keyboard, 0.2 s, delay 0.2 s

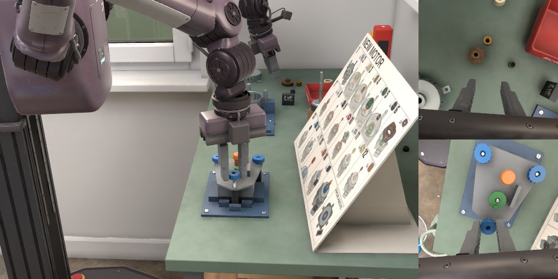R 25 488 880, 0 100 0, 96 0 29, 23. L 170 514 1527, 29 96 7, 24 -1 -97, 40. Base. Camera 571, -2 43 90, 100 4 0

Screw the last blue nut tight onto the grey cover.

R> f2 s1 q5 x23
